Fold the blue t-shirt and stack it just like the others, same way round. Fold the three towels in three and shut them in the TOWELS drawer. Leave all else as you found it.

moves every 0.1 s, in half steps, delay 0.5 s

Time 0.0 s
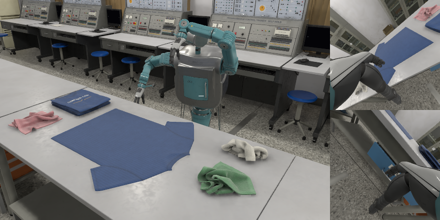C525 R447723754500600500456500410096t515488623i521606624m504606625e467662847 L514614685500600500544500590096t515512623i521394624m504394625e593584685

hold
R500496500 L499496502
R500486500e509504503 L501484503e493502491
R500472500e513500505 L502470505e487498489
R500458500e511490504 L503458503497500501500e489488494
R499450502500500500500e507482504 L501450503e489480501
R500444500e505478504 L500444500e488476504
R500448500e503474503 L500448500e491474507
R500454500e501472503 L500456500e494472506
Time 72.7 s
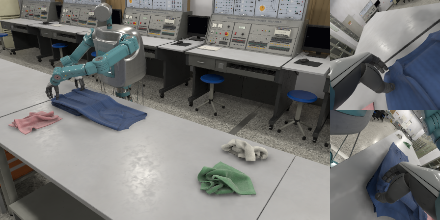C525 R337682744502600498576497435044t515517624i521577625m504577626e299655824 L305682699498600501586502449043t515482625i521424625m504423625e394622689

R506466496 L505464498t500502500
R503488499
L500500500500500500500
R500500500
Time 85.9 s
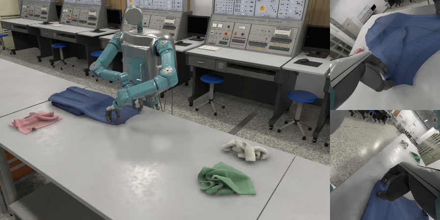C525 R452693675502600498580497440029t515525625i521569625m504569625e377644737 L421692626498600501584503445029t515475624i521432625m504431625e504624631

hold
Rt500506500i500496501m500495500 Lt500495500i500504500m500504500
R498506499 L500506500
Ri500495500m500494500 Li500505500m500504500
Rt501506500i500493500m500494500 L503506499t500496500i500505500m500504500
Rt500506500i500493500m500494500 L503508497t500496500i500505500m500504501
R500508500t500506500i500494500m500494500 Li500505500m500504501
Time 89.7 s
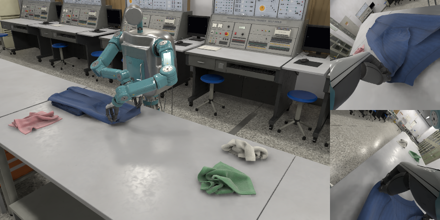C525 R453686669500600501579500439000t514539625i522548625m508550625e381640730 L421687622500600500583500444000t515458625i522449626m505450625e503621630

R510498482 L501498484498502499500
R509500486 L500498487500502500500
R505500491 L501500492
hold
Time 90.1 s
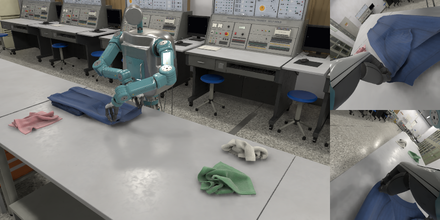C525 R456685663500600501579501439000t514539625i522548625m508550625e387638726 L422685617500600500582500443000t515459625i522449626m504449625e502621630

hold
hold
hold
hold
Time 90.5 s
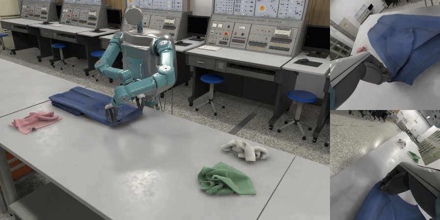C525 R458685659500600501579501439000t514539625i522548625m508550625e390637725 L422684614500600500582500442000t515458625i522449626m504449625e500621630

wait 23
R506500496 L505500498
R509500493 L510498495
R511498493 L513498492
R511496493 L511496491
R511494493498500499500 L509496493
R510494495 L508494494
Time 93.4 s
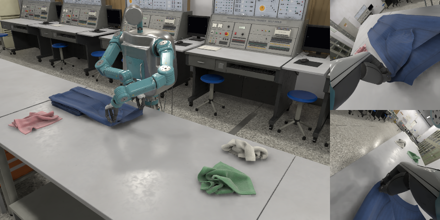C525 R459684659500600501579500439000t514539625i522548625m508550625e390637724 L422685613500600500582500442000t515458625i522449626m504449625e500621630

R506492496 L508490494
R505488498 L506488496
R503484499e494486494 L501484498
R497478501498500499500e483478494 L497478503501500498500
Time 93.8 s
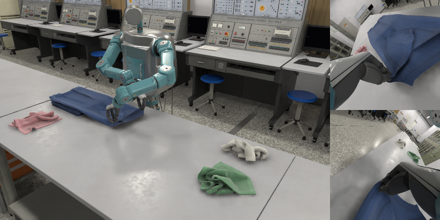C525 R461684657500600501579500439000t514539625i522548625m508550625e393636723 L424684612500600500582500442000t515458625i522449626m504449625e502620630

R487468508e467472497 L489468509499500497500
R477456517499500497500e456476504 L478456516497500497500
R469446523498500495500e446472509 L469446523e486470493
R461440527e437458512 L462440525499500497500
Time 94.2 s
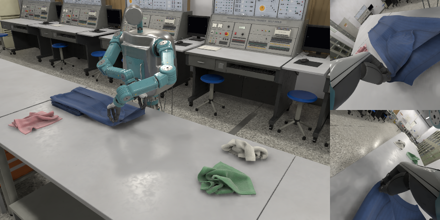C525 R462681656500600500579500439000t514539625i522548625m508550625e393635722 L426681611500600500582500442000t515458625i522449626m504449625e503619630

R455438531497500497500e433450515 L458438530498500495500
R452438534498500495500e431446521 L455438533
R449436537498500495500e430442526 L450434536499500497500
R446438539498500495500e433452534 L447436537499500497500
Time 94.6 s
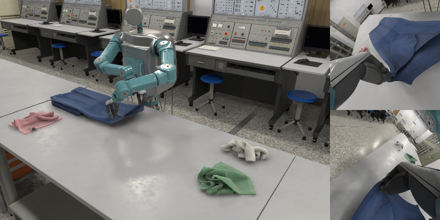C525 R459674659502600498579498439000t514539625i522548625m508550625e384629723 L423674613502600499582498442000t515458625i522449626m504449625e501615629

R447440537 L448440535497500497500
R450444536499500496500 L450444534
R455450533499498497500 L455450533499500497500
R458456530497500497500 L459454528
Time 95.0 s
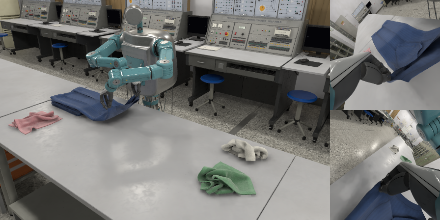C525 R448659667505600495579493439000t514539625i522548625m508550625e370617727 L412659621505600497581495442000t515458625i522449626m504449625e495609628

R461460527 L462460525498500499500
R464464524499500497500 L466466524498500499500
R469468521 L471468522499500497500
R472472520499500497500 L474472521
